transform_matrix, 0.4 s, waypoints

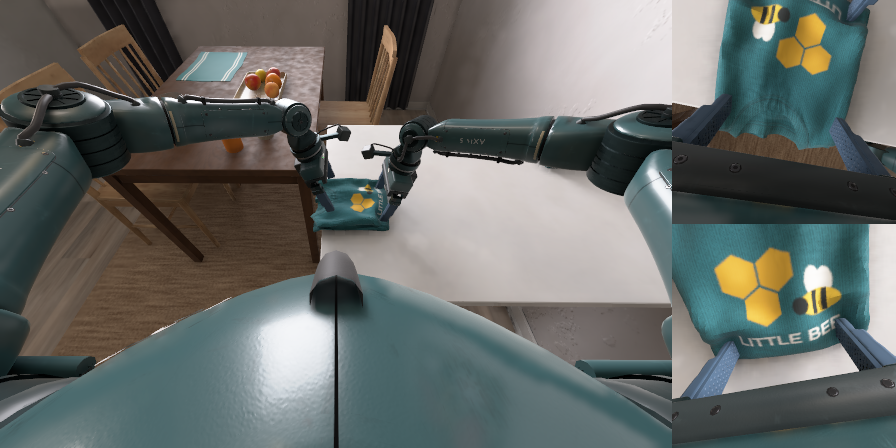R 527 -127 803, 0 20 -98, 100 -1 0, 108. L 529 17 843, -1 -33 -94, -100 0 0, 110. Base. Head 0 54. Camera 102 0 1284, 58 0 -81, 0 -100 0
right matrix: 0.007 1.000 -0.001 0.527 0.980 -0.007 0.198 -0.127 0.198 -0.003 -0.980 0.803; gripper: 0.108
left matrix: -0.003 -1.000 -0.005 0.529 -0.942 0.004 -0.335 0.017 0.335 0.004 -0.942 0.843; gripper: 0.110
base: 0.000 0.000 0.000
head: 0.001 0.948

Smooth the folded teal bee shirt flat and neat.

right matrix: 0.006 1.000 -0.004 0.527 0.980 -0.005 0.198 -0.127 0.198 -0.005 -0.980 0.802
left matrix: -0.002 -1.000 -0.005 0.530 -0.942 0.004 -0.335 0.002 0.335 0.004 -0.942 0.832
